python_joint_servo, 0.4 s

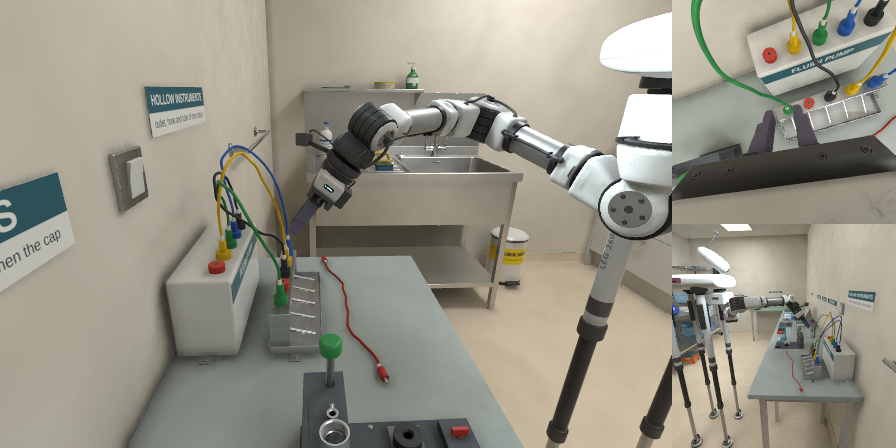R joints 66 108 -85 108 -101 66 56, 830 -99 1086, 59 -8 -80, -12 -99 0, 26. Torso joints 668. Base. Camera 805 550 1325, -7 -94 -35, -100 7 1
arm.servo_j([1.160, 1.885, -1.490, 1.888, -1.768, 1.151, 0.977])
arm.gripper.move(0.026)
torso.move(0.668)
base.move(0.000, 0.000, 0.000)

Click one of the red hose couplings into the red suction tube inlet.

arm.servo_j([1.276, 1.821, -1.430, 1.787, -1.472, 1.231, 0.416])
